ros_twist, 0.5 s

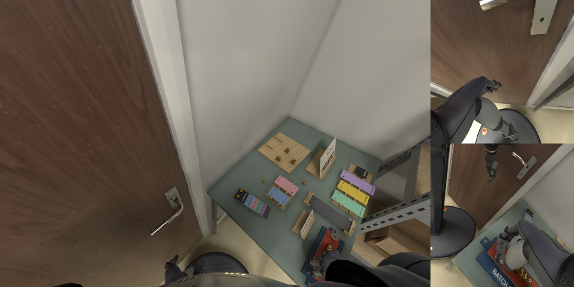R 112 -347 43, 2 3 -100, 53 85 3, 18, tips 13 29 124, 24 62 125, 5 63 125, -10 41 62, -21 39 55. L 166 87 -5, 29 -31 -91, -40 -90 18, 96, tips 15 12 123, 21 -106 124, 4 -106 125, -13 -107 122, -28 -104 102. Base. Camera 128 -6 695, 66 -4 -75, -7 -100 0

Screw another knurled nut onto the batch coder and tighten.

right_twist: {linear: {x: -0.001, y: -0.001, z: -0.003}, angular: {x: 0.01, y: 0.01, z: -0.67}}
right_gripper: {position: 0.001}
right_thumb: {thumb_x: 0.004, thumb_y: 0.018, thumb_z: -0.008}
right_index: {index_x: -0.001, index_y: -0.006, index_z: -0.002}
right_middle: {middle_x: -0.001, middle_y: -0.007, middle_z: -0.003}
right_ring: {ring_x: 0.000, ring_y: 0.001, ring_z: -0.007}
right_little: {little_x: -0.001, little_y: 0.001, little_z: -0.005}
left_twist: {linear: {x: 0.000, y: 0.000, z: 0.000}, angular: {x: 0.00, y: 0.00, z: 0.00}}
left_gripper: {position: 0.096}
left_thumb: {thumb_x: 0.000, thumb_y: 0.000, thumb_z: 0.000}
left_index: {index_x: 0.000, index_y: 0.000, index_z: 0.000}
left_middle: {middle_x: 0.000, middle_y: 0.000, middle_z: 0.000}
left_ring: {ring_x: 0.000, ring_y: 0.000, ring_z: 0.000}
left_little: {little_x: 0.000, little_y: 0.000, little_z: 0.000}
cmd_vel: {linear: {x: 0.000, y: 0.000}, angular: {z: 0.000}}
